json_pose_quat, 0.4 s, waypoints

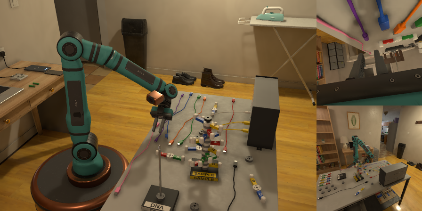R 493 28 59, -1 -83 -55, 100 -1 0, 24. Base. Camera 917 -1151 897, -29 82 -49, 95 32 -2
{"arm": {"position": [0.493, 0.028, 0.059], "rotation": [0.335, 0.627, 0.619, -0.336], "gripper": 0.024}, "base": [0.000, 0.000, 0.000]}

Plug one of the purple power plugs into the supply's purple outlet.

{"arm": {"position": [0.494, 0.024, 0.016], "rotation": [0.325, 0.634, 0.612, -0.343]}}
